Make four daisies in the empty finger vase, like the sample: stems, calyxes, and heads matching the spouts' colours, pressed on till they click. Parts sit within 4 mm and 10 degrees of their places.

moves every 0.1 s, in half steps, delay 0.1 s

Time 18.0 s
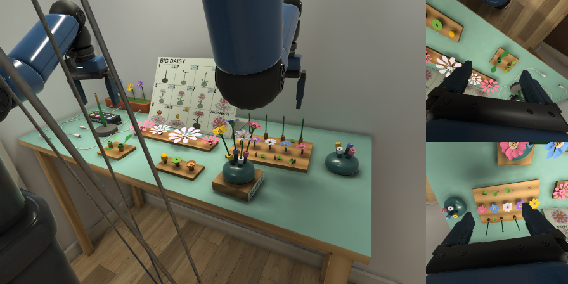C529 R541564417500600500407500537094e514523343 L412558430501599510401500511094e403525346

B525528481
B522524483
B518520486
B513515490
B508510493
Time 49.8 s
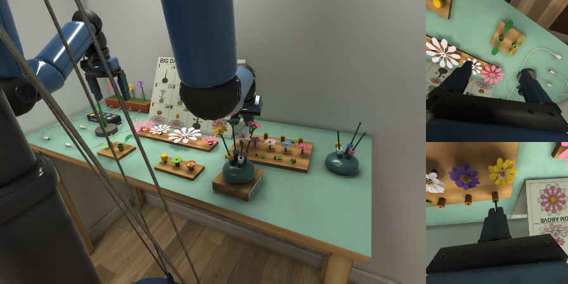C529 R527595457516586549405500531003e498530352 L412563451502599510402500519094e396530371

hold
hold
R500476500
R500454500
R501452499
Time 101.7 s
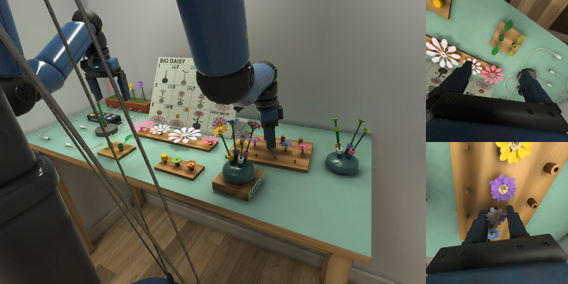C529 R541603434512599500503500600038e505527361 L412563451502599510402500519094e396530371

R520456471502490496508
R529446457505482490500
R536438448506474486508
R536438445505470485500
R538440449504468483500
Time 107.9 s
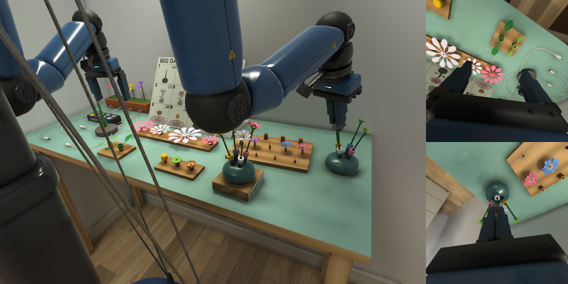C529 R577571400526595515444503583000e501531341 L412563451502599510402500519094e396530371

R500506500
R503510500
R503514500
R504514502
R504516502
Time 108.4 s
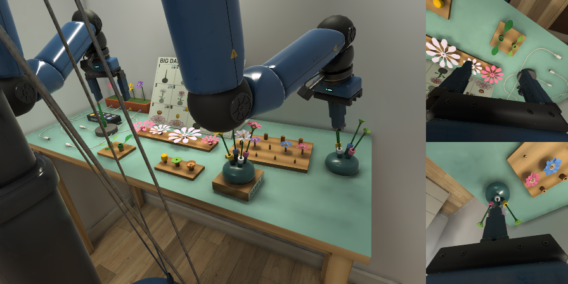C529 R578573401526596514444503583000e502531342 L412563451502599510402500519094e396530371

R506520503
hold
hold
hold
R497492497
R490474495
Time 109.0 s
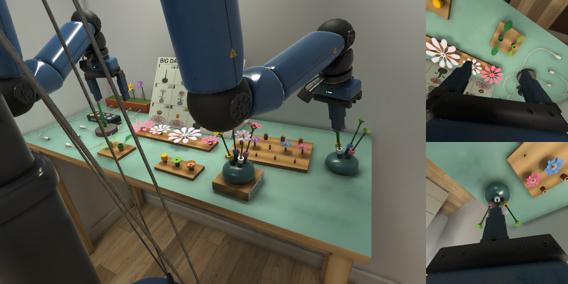C529 R578575401526595514444503583000e502531342 L411563451502599510402500519094e396530371

R486472497501502501500
R477480499500508503500
R466488504500516506500
R460492509501524507510
R460498515500530508500
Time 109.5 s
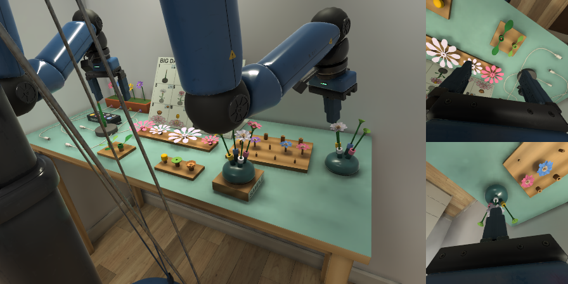C529 R573570401524596513449502586000e500531341 L412563451502599510402500519094e396530371

R462504518498532510519
R468508521499534511500
R473512524501536510527
R479516525500536508500
R485518525498536507511
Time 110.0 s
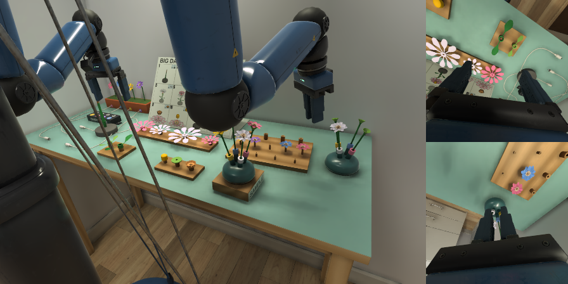C529 R563571406519598506478499598024e501531344 L412563451502599510402500519094e396530371

R492520524500536506500
R495524521500536506508
R498526521501536504500
R500528521500536503507
R502528520500536503500
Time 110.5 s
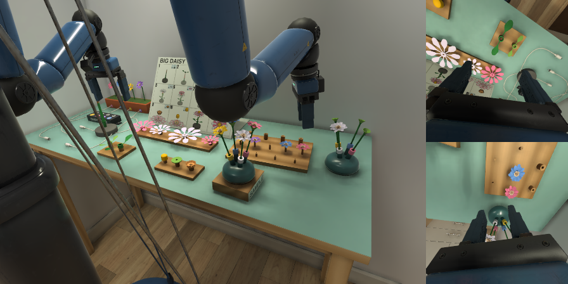C529 R561577412514599499513499599044e505530349 L412563451502599510402500519094e396530371

R503528519500536503500
R505530517500534503500
R506534519501534501500
R508536520500536500500
R509538519500536500500
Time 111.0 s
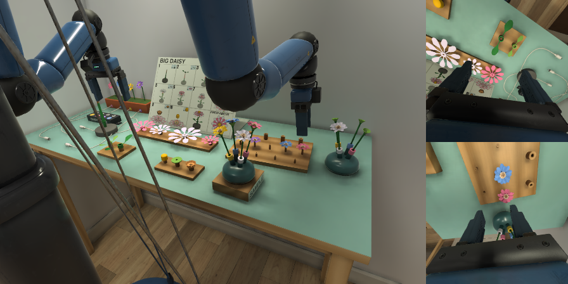C529 R562586418511599494546500589051e509528356 L412563451502599510402500519094e396530371

R509538516501530499500
R508536515501522499500
R505534509
R504530504
R501518501500502500500
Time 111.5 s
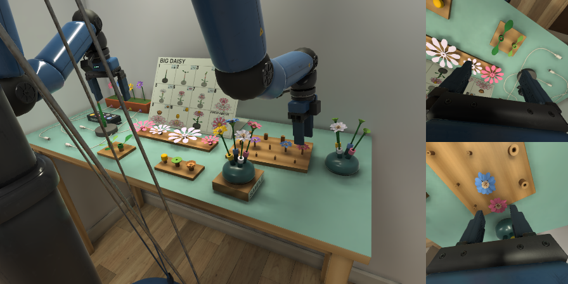C529 R564596422509599492566500575051e513525362 L412563451502599510402500519094e396530371

hold
R500500500
hold
R500502500
R500510500
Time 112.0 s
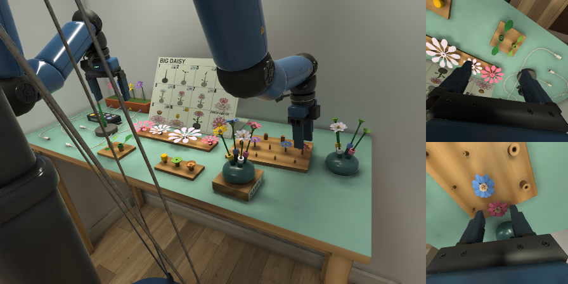C529 R564599422509599492566500575051e514525363 L412563451502599510402500519094e396530371

R500518500
R500522500
R500522500
R499514499
hold
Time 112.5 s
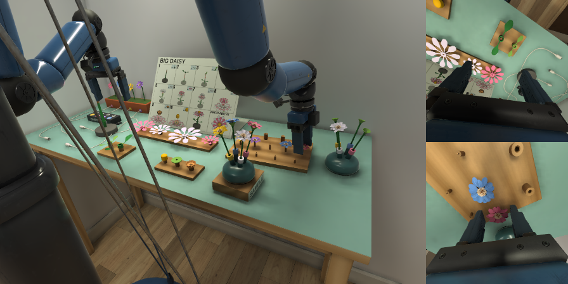C529 R564604422509599491566500575051e514524364 L412563451502599510402500519094e396530371

hold
R500500500500498500497
R500500500500498500496
hold
hold
hold
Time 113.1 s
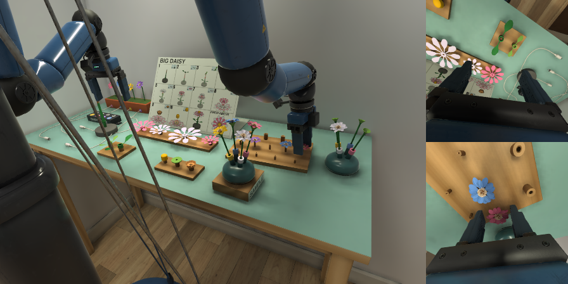C529 R564604422509599492566500575051e514524364 L412563451502599510402500519094e396530371

R500500500500502500497
hold
R500498500500500500497
hold
R500500500500500500497
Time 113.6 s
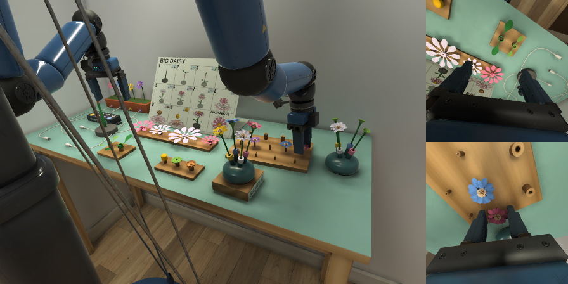C529 R564604422509599492566500575041e514524364 L412563451502599510402500519094e396530371

hold
hold
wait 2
R500474500500500500497
R500448497503498500496
R502428493504494502508
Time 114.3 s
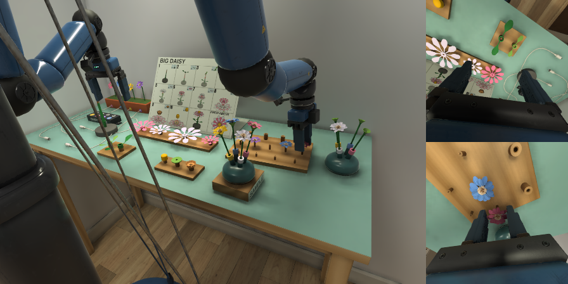C529 R564600422509599492566500575038e514525364 L412563451502599510402500519094e396530371

R505412490506490503500
R511404485510486505508
R517404480513484505500
R527408473513482505500
R537412466513480505500
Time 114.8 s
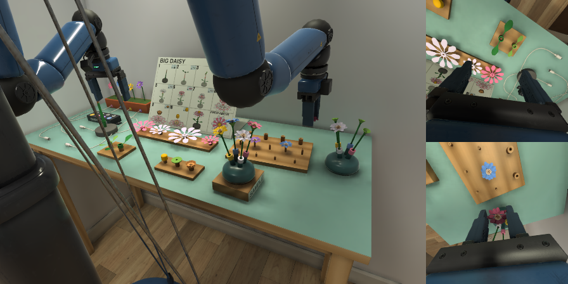C529 R567576418507600502557494582037e512527357 L412563451502599510402500519094e396530371

R549426456514480506500
R559444449515480505500
R569468442515480502500
R574492438513482502500
R572512440510484502500
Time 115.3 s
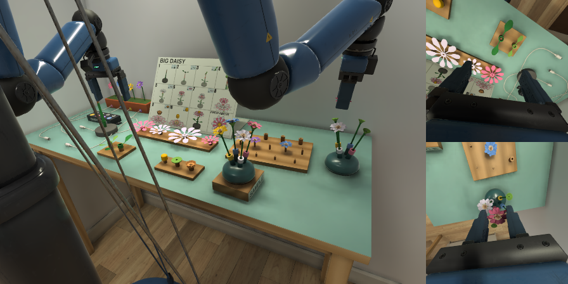C529 R583561405501598517540484590037e518527353 L412563451502599510402500519094e396530371

R566524445508488500500
R550528460507492499500
R531530475
R513528491
R500522503
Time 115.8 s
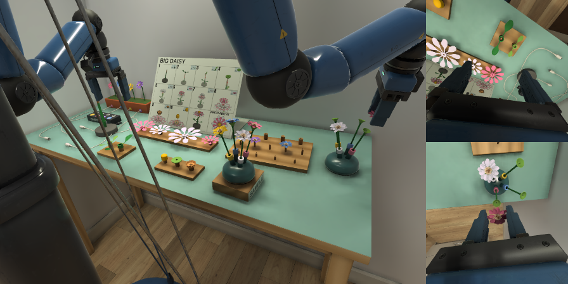C529 R596568394498597523533479592037e525525349 L412563451502599510402500519094e396530371

R496512504
R499504501
hold
hold
R497512506
R492522512
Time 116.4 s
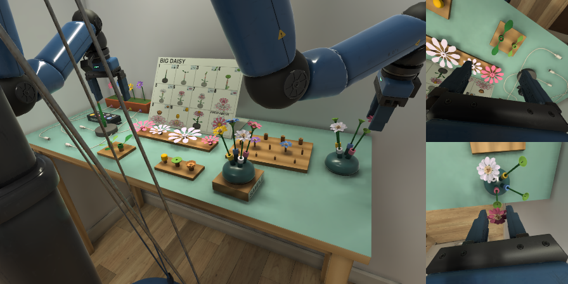C529 R596571394499597523533479592037e524525349 L412563451502599510402500519094e396530371

R492522510
R494518505
R497514503
R499510501500500500508
hold
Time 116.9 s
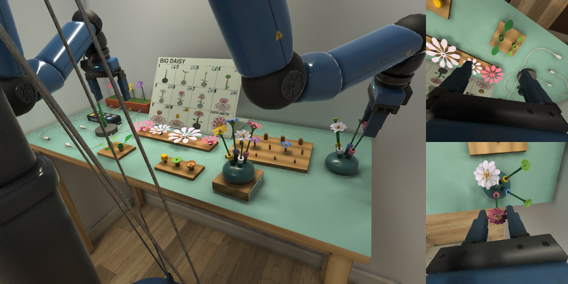C529 R595576396499597523533479592039e523526349 L412563451502599510402500519094e396530371

R499502501500500500508
hold
hold
hold
R500500500500500500508
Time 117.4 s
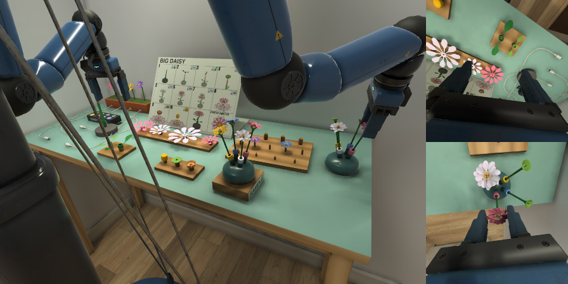C529 R594576396499597523533479592040e523526349 L412563451502599510402500519094e396530371

hold
hold
hold
hold
R500498500
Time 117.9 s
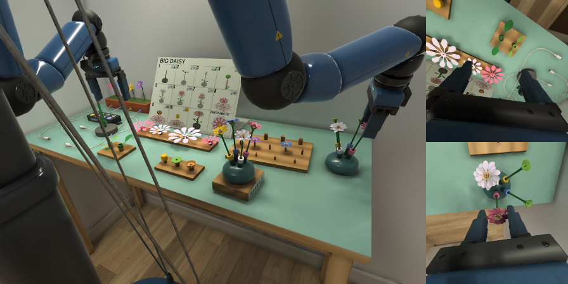C529 R594576396499597523533479592040e523526349 L412563451502599510402500519094e396530371

hold
R501496501
R501496504
hold
hold
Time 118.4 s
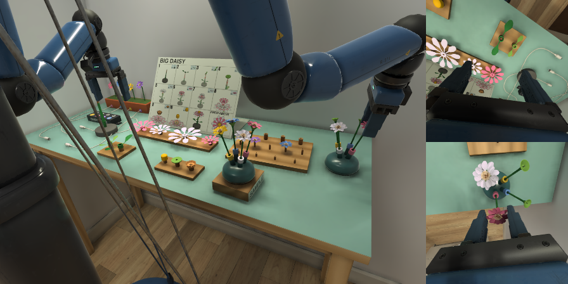C529 R595576397499597523533479592040e523525349 L412563451502599510402500519094e396530371

hold
hold
hold
R500500500500500500490
R499502501500500500510
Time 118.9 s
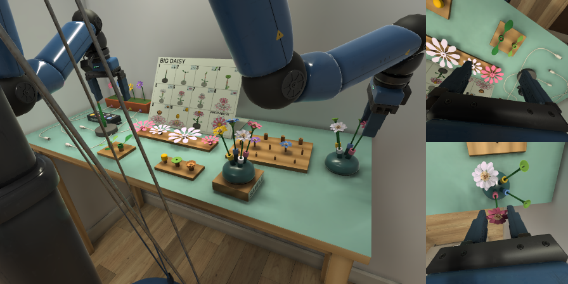C529 R595576397499597523533479592040e523525349 L412563451502599510402500519094e396530371

hold
hold
hold
hold
hold
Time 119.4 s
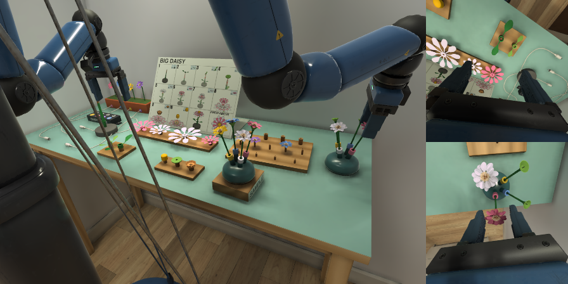C529 R594576397499597523533479592050e523525350 L412563451502599510402500519094e396530371

R500496500
R502482496501498504500
R503470492502498509482
R502476493502498511500
R500488494502498511460
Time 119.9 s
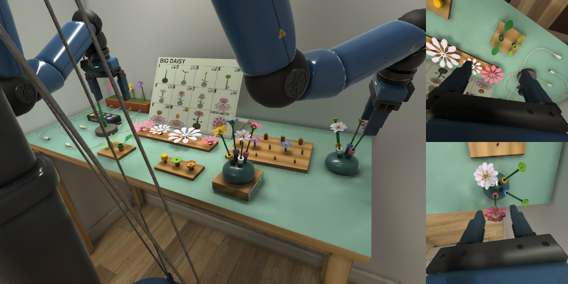C529 R595573396496597524533479592050e525525350 L412563451502599510402500519094e396530371

R499494496502498511460
R500496497502498511460
R500500500501498507472
R499504501
R499506501
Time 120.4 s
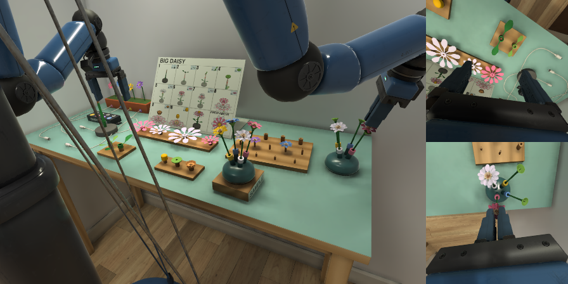C529 R595571395486596526533480592010e529523350 L412563451502599510402500519094e396530371

R497510503
R497514503
R497514503
R497516503
R496522504
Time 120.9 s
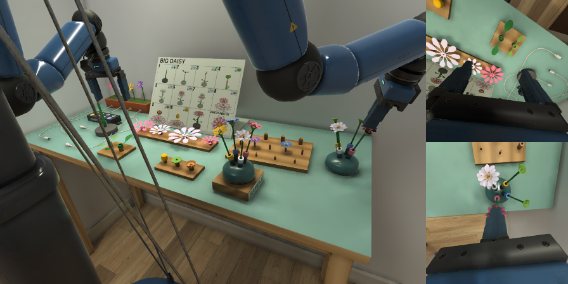C529 R594573396486596526533480592000e529523350 L412563451502599510402500519094e396530371

R496522504
hold
hold
hold
hold
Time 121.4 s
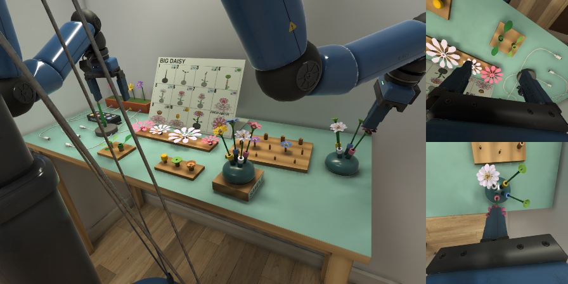C529 R594574396487596526533479592000e529523350 L411563451502599510402500519094e396530371

R494524505
R493528507
hold
R493530504
hold
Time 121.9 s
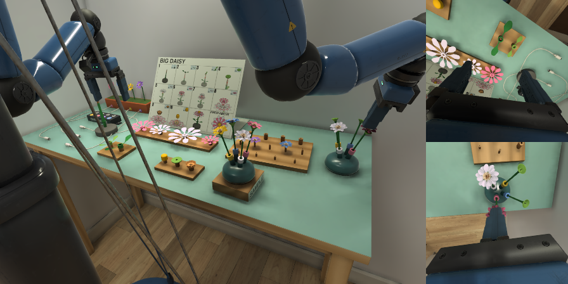C529 R594574396487596526533479592000e529523351 L411562450502599510402500519094e396530371

hold
R493528507
hold
hold
R493534507
R493538507
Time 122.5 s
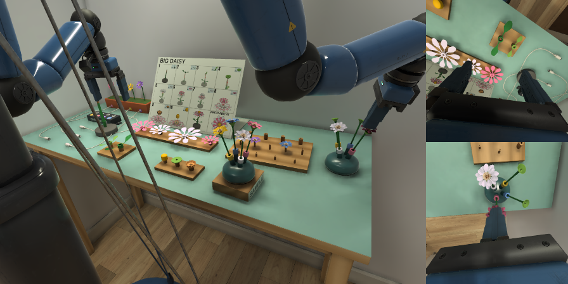C529 R595574396487596526533479592000e529523351 L411563450502599510402500519094e396530371

R490538507
hold
hold
R491542508
R490542509
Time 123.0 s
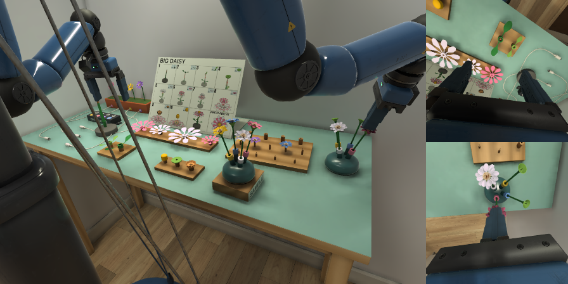C529 R595574397488596526533479592000e529523351 L411563450502599510402500519094e396530371

hold
hold
hold
hold
R494518503
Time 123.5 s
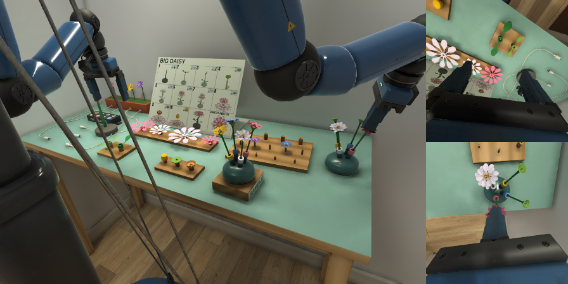C529 R595574397488596526533479592000e529523351 L411562450502599510402500519094e396530371

R496496496
R502478496
R499466499
R480462510
R456466526499498499510
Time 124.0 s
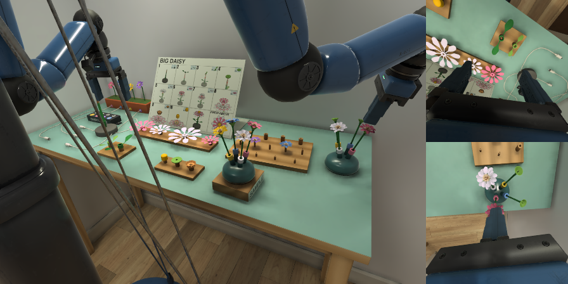C529 R594570397486596525533481592000e529523351 L412563451502600510402500519094e396530371

R434472544496496496507
R422480557495496494516
R417494560493494495500
R414506557493494495521
R411518551493494495500
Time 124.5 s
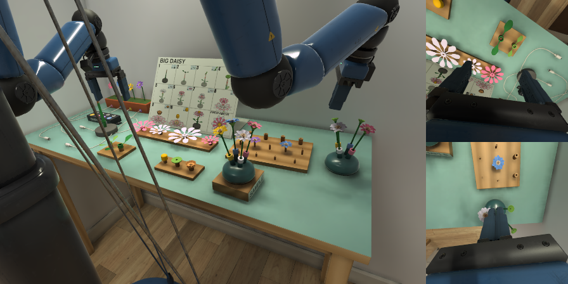C529 R574564410489597520528484595004e519526353 L412563451502599510402500519094e396530371

R410528547492494494535
R412534546492492494500
R416540547492492494520
R416544547490494495500
R419546547490494495500
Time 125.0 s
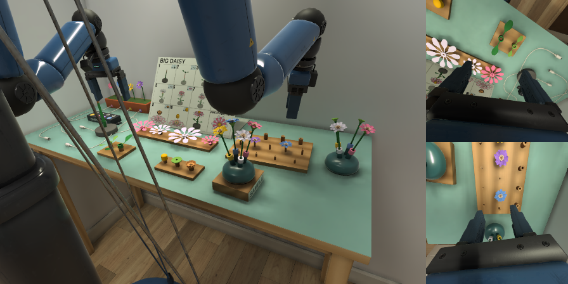C529 R550573423494599511521490597050e508529353 L412562451502599510402500519094e396530371

R420548546492492497500
R420548546492494497500
R419548547493494495500
R423550546494494497500
R429550543496496498500
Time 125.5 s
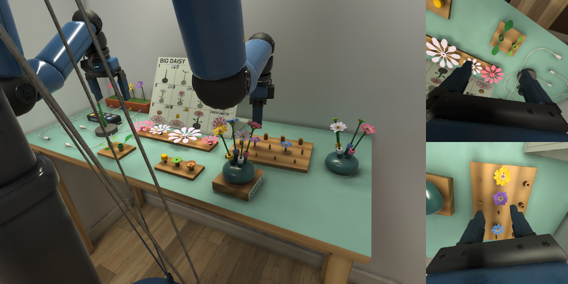C529 R528587436499600502515498599051e503528359 L412563451502599510402500519094e396530371

R442548537496498498500
R463544525
R484536512
R494518503
R499504499
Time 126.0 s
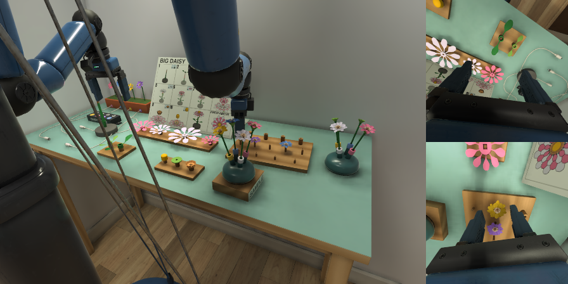C529 R517599444500600499514501599051e501525367 L412563451502599510402500519094e396530371

hold
R501500499
R500502500
R501512499
R501520499
